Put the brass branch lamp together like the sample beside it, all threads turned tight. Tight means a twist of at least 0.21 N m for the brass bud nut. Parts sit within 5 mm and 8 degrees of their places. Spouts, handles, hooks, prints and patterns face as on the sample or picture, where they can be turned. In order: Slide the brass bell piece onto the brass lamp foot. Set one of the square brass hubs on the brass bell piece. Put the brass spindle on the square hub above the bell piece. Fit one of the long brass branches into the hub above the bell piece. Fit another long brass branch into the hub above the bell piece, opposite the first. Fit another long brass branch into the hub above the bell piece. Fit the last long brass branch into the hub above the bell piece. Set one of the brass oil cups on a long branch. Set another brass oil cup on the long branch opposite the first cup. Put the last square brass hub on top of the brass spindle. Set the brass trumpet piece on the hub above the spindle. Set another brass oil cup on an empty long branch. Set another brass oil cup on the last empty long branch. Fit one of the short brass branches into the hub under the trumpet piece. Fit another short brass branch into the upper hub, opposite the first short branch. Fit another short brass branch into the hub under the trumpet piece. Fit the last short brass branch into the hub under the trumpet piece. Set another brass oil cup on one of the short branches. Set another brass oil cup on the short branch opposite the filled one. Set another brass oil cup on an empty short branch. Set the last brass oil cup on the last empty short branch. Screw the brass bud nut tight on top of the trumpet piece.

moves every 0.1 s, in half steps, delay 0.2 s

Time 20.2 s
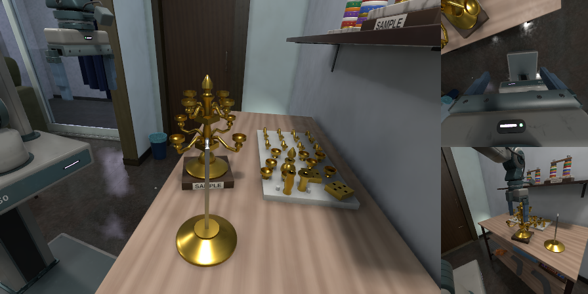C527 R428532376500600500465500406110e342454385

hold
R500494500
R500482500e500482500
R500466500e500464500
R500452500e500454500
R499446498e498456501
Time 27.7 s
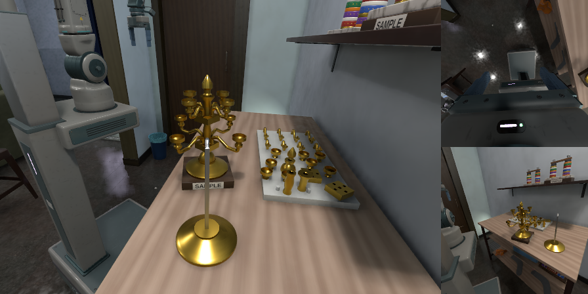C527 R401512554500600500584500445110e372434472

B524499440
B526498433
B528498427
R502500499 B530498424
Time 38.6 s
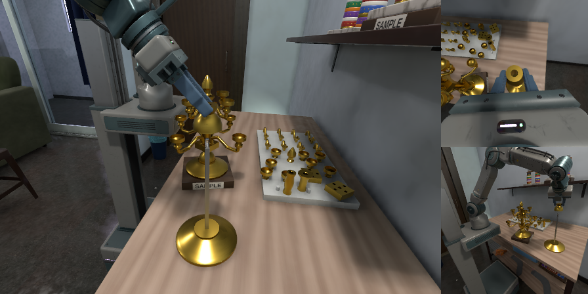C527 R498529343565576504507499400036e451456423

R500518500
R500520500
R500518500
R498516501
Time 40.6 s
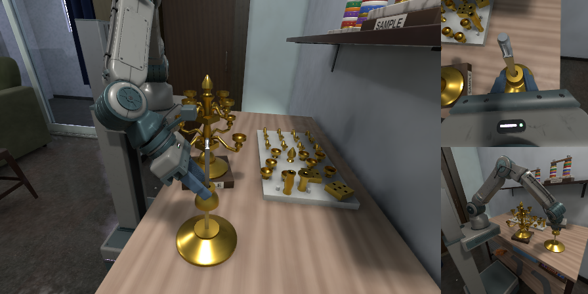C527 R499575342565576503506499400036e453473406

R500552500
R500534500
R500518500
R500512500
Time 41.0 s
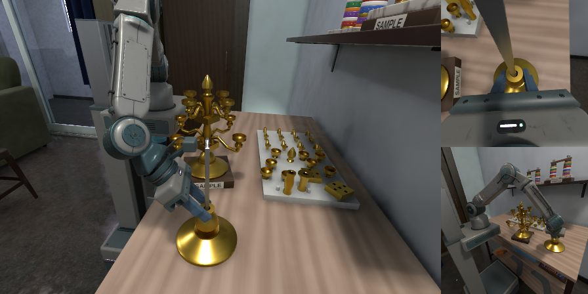C527 R499589342565576503506499400036e453482401

hold
R500500500
hold
hold
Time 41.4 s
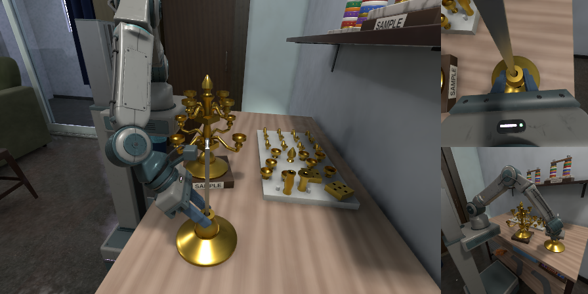C527 R499593342565576503506499400036e453484399

R500498500500500500515
hold
R500500500
hold
hold
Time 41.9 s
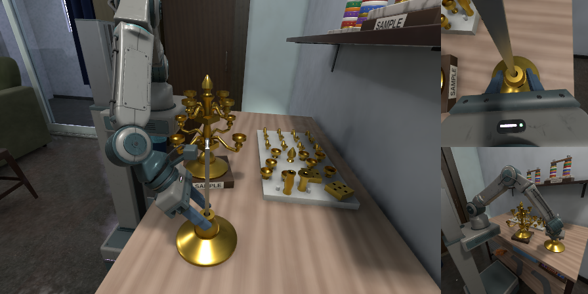C527 R499592342565576503506499400051e453484399

hold
R496488501
R490474499
R484456501
R479442502
R476418499
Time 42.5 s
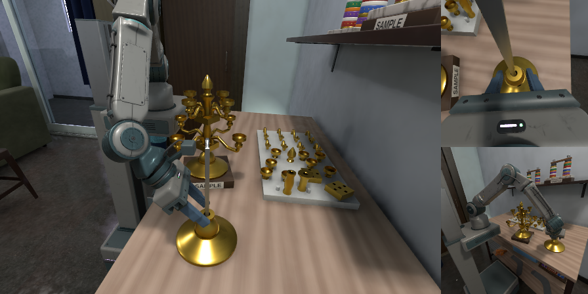C527 R497589342565576503506499400051e452482400

R473398499
R477382501500500500500
R486376504
R502374506500504500500
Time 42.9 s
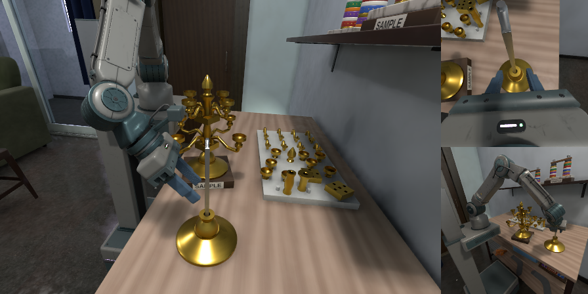C527 R492570342565576503506499400051e450472407

R516376509500510500517
R537384512501518502500
R557396517501524502505
R583422527499528503500
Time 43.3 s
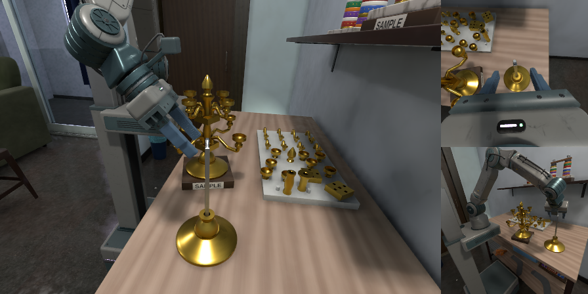C527 R493544343564577499500499400068e448459419

R600448532499530503500
R611478537501532502500
R613502540501532502500
R613524543501532502500
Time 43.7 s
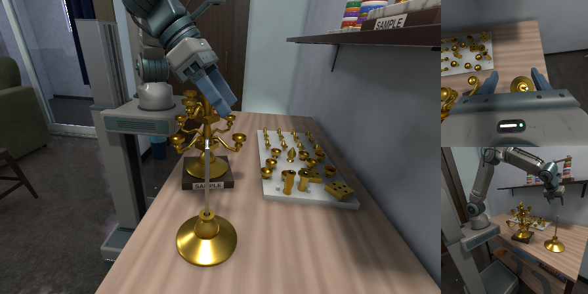C527 R511529349561578486480499402072e454449433

R608536543501532502500e559504535
R603548542499532503500
R600558542499532503500
R597564541501532502500
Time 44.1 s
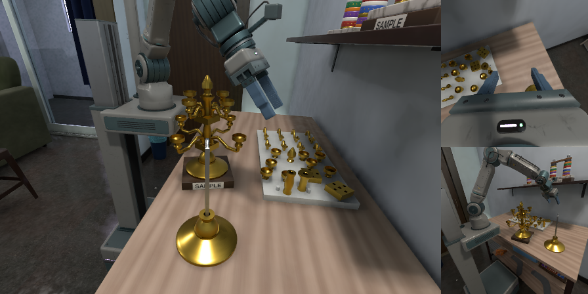C527 R535534358555579473457500410072e464448442

R593570542501532502500
R590572541501532502500
R588576542501532502500
R583580541501532502500
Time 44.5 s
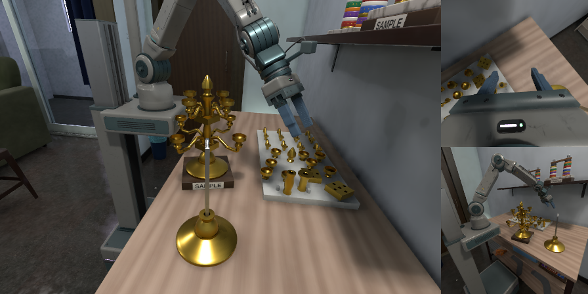C527 R555549367546580462437500422072e481454449

R581582542500532500500
R580584541502532499500
R579588539503532501500
R576590538503528501500e584636572
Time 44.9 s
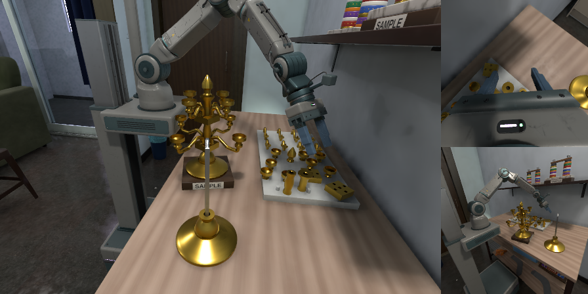C527 R573566376536581453421500439072e505469462

R573590538500522500500
R563582533500514500500
R553570525500508500500
R536550514
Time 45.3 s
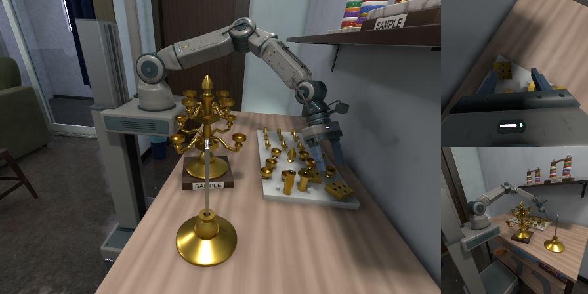C527 R588585385526582449411500455072e523497477

R522532507
R510514501
hold
hold
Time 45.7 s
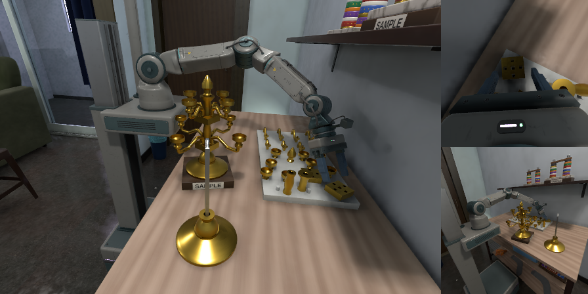C527 R595595388524582448410500457072e527512478

hold
hold
R500508500
R502518499
R504528495501498497500
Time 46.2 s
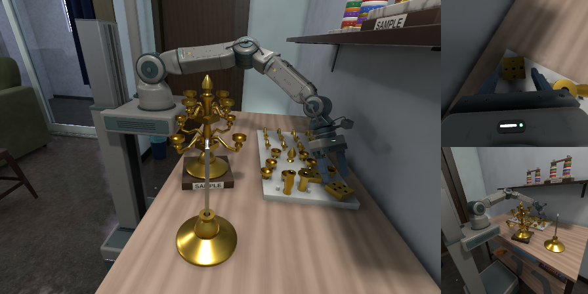C527 R596595387525582448410500457072e527512478

R507532493
R506526494
R502518496
R501510497
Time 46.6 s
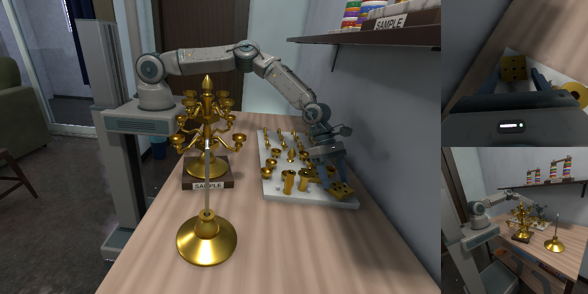C527 R597601386526582449410501456072e528515476

hold
R502502499
R500500500500500500460
R500500500500500500460
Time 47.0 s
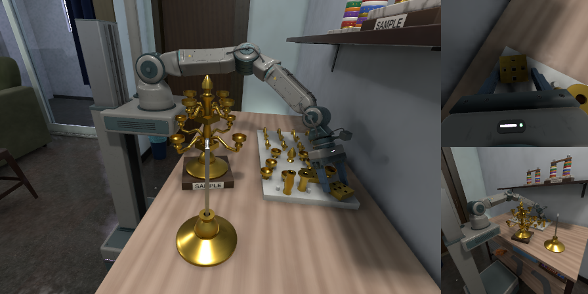C527 R597603386526582449410501456072e528518475

R500500500500500500460
hold
hold
hold
R500500500500500500460
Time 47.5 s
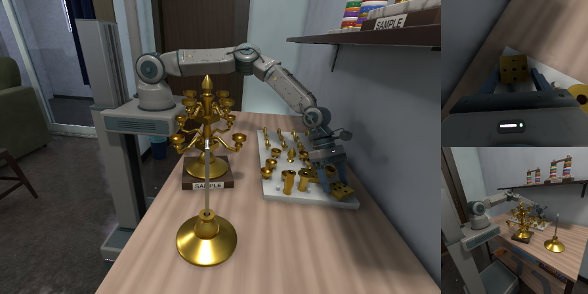C527 R597603386526582449410501456067e528518474

R500500500500500500490
R500500500500500500490
R500500500500500500490
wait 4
R498488501
R497472499
R492444496
R483422489
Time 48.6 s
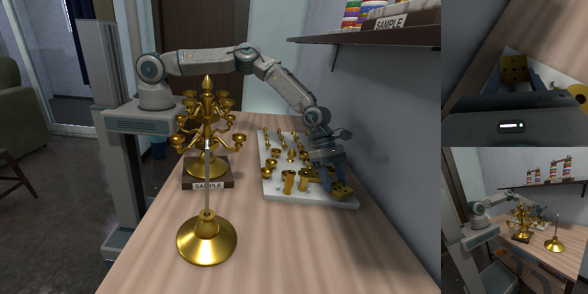C527 R597602386526582449410501456058e528517475

R465404480500496500500e482420502
R450398471500488500500
R437400463500472500500
R430408460500456500500
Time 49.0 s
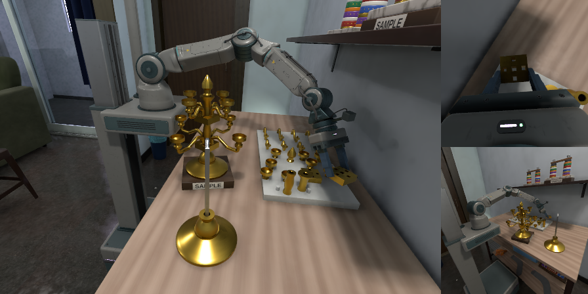C527 R592585383527582450411501454058e525505475

R425414459500448500500
R421418461500446500500
R419420460500444500500
R414424461500442500500
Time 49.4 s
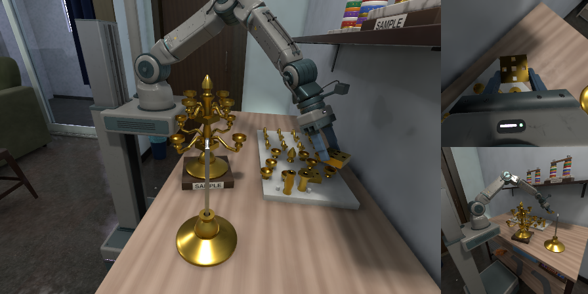C527 R577566374542582460430501428058e509476460

R410430459500442500500
R407438461500444500500
R404442460500444500500e425484449
R400448458502444499500e439496452
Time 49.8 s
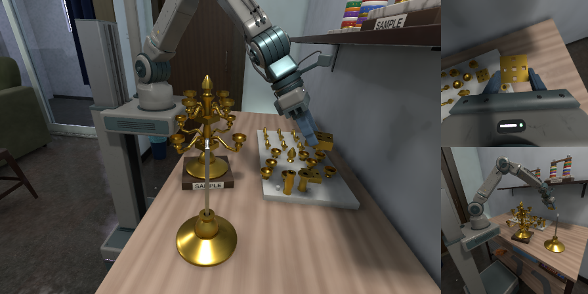C527 R558550366554582480465500406058e483459440

R396454456502448499500
R392462457500456500500
R389470456500472500500
R386476455500486500500
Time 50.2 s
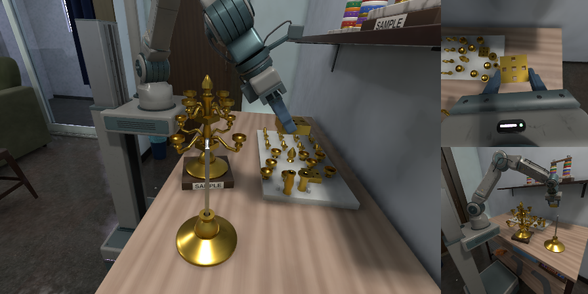C527 R537540357558581502503500400058e469457430

R384484455
R385492456
R399504464
R417512473
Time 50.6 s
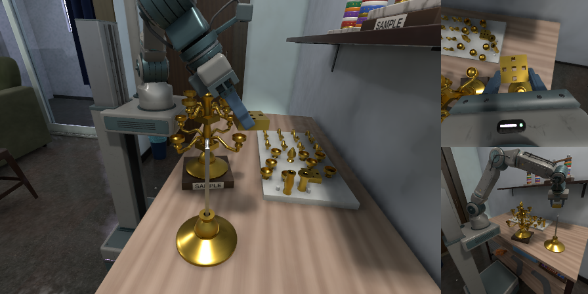C527 R513535348558581507513500401058e458457423

R443512483
R465508490
R483504497
hold
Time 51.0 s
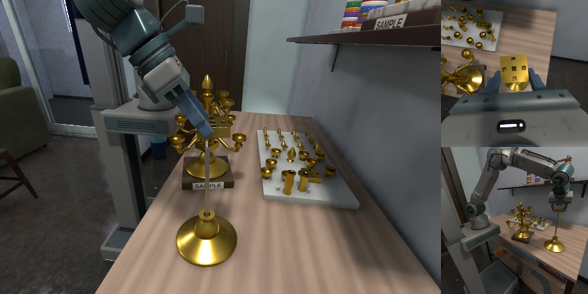C527 R497537342558581507513500401058e451459419

hold
hold
R500502500
R498510501503500501500
R498514504
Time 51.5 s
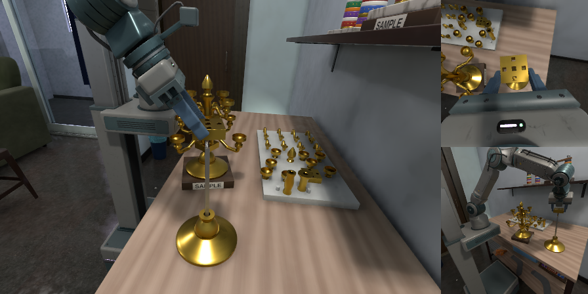C527 R496538342557582507513500401058e451459419

R498516501
R498518501
R500526500
R501530502
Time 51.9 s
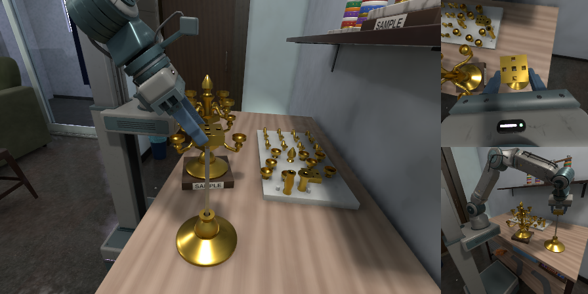C527 R496541342557582508513501401058e451460418

R501534502
R500544500
R500560500
R500574500
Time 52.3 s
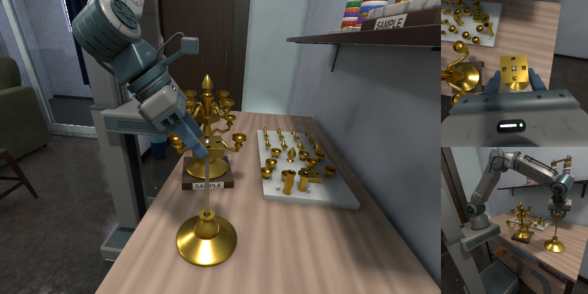C527 R496548342557582508513501401058e451462416

R499580503
R498580501
R498578501
R500578500
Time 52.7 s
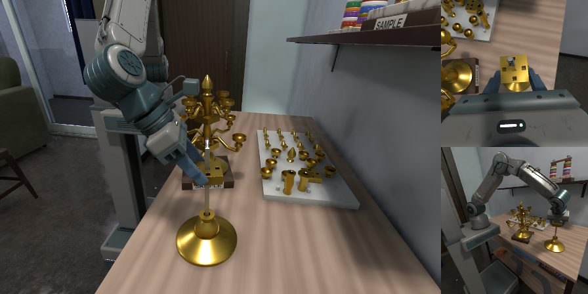C527 R496564342557582508513501401058e452467411

R501578502
R501568502
R499548503
R498530501
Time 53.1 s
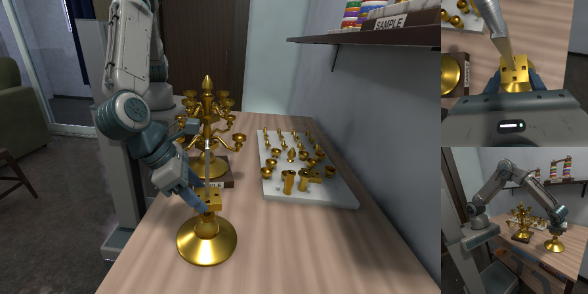C527 R496581342557582508513501401058e452476404

R498516501
R501508502500500500500
R501502502
hold
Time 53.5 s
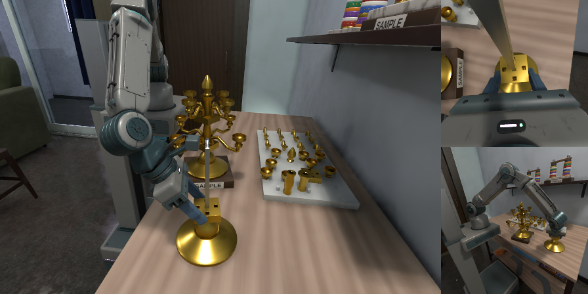C527 R496588342557582508513501401058e451480401

hold
R501500502500500500515
hold
hold
hold
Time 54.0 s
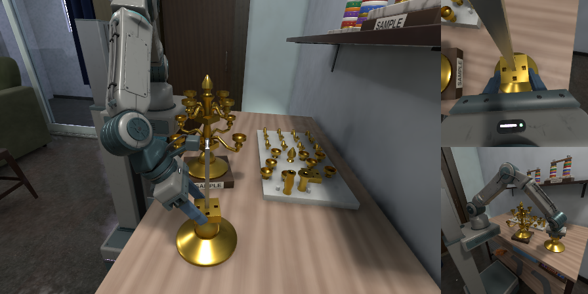C527 R496588342557582508513500401065e451480401

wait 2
R494490499
R492476498
R487458499
R483442499
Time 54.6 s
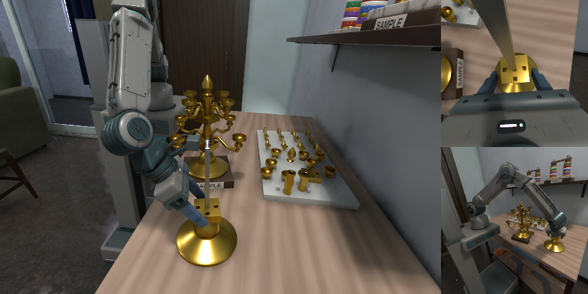C527 R496587342557582508513500401073e451480401

R476420499
R472400502502498499500
R474386508502492499500
R480380513502486499500
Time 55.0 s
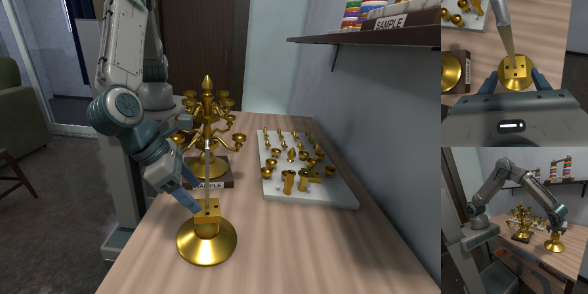C527 R492575342557582507513500401073e449473406

R487378520501484497500
R497382531501484497468
R517392547501484497500
R538408557501482497500
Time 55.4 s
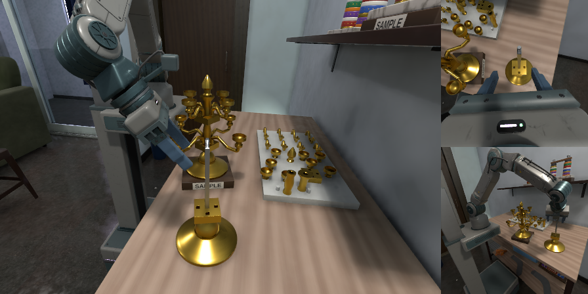C527 R487550344557581513521501402073e446462414

R565440565501482497500
R583476570502482496500
R595510567502482496500
R600534561501482497500
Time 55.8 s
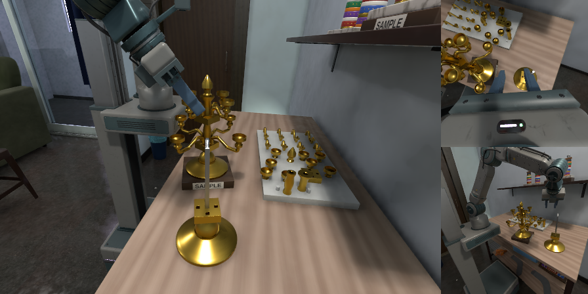C527 R494531356557580519532500405041e446453425

R599552552501482497500e549516494
R598564546501482497500e551526483
R593574539502484499500
R590578534501484497500
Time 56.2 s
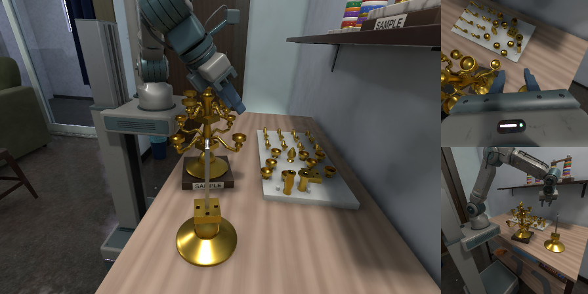C527 R515537369555579528545500411041e454453427

R586582529502484496500
R584586526501484497500
R581590521501488497500
R575590515
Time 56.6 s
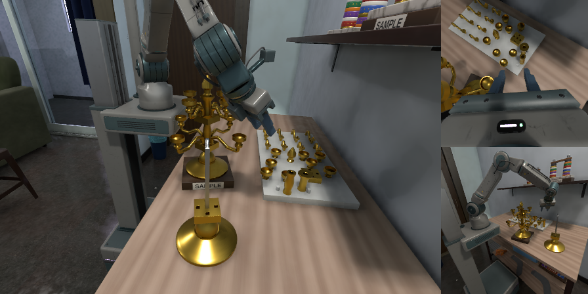C527 R535553377553577535556500417041e465462420

R564584510500498500500
R551572505
R533552502
R519532499
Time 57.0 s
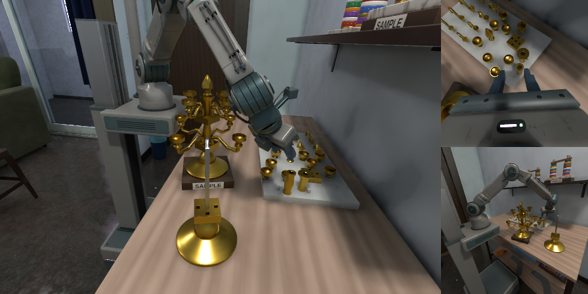C527 R551572381551577539561500420041e476477414

R507514500
hold
hold
hold
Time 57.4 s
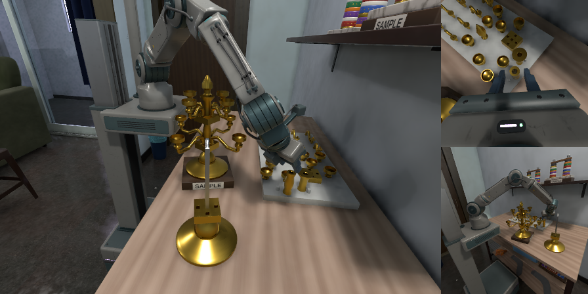C527 R556580381551577539561500420041e480483411

R503508501
R507518503499500498500
R509528506
R510532508
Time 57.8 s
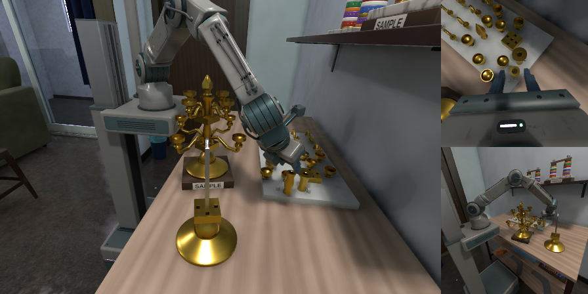C527 R556581381551577539560500420041e480483411

R507528507
R505518504
R502510503
R501506502
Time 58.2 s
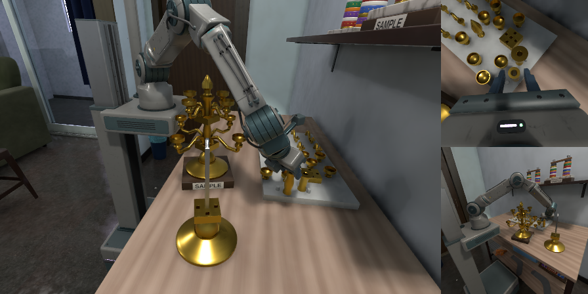C527 R558587382552576539560499420041e481487410

hold
hold
R500500500500500500460
hold
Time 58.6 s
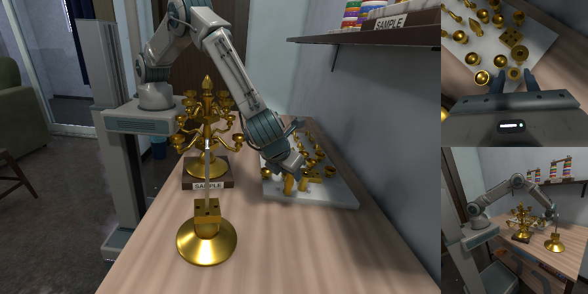C527 R558588383552576539560499420041e482488410

hold
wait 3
R500488500
R500474500
R496448498500502500500e496466519
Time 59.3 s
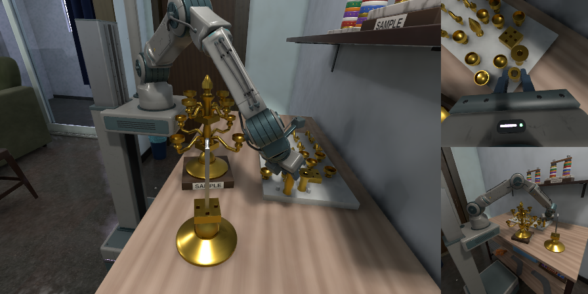C527 R558588383552576539560499420026e482488410

R488426493500508500500
R476406482500524500500
R461396471500540500500
R446394459499548498500
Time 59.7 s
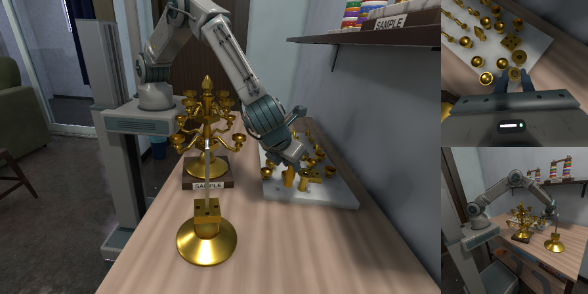C527 R557579382552577537558499419026e480481413

R439398454499550498500
R432404452500552500500
R426410450500552500500
R421414447500552500500
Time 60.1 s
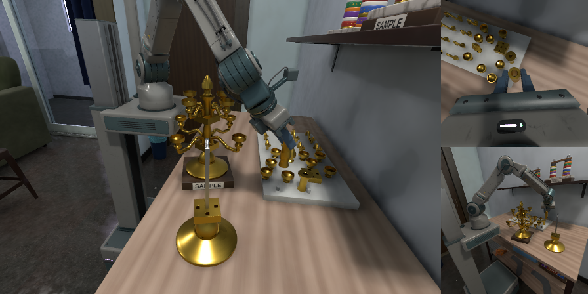C527 R547557374562576518529499404026e468463423

R416418445498550501500
R413424445498540501500
R410430444500528500500
R405440443500514500500
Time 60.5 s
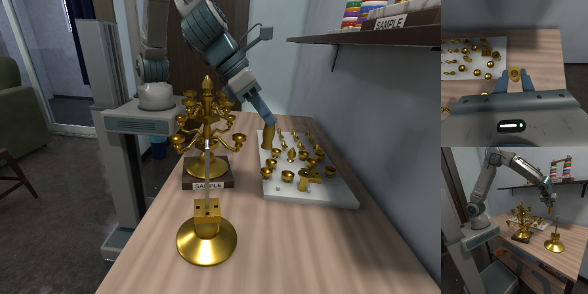C527 R530539363564577493491498400026e458450435

R404450442
R411468446
R427484452
R451496466
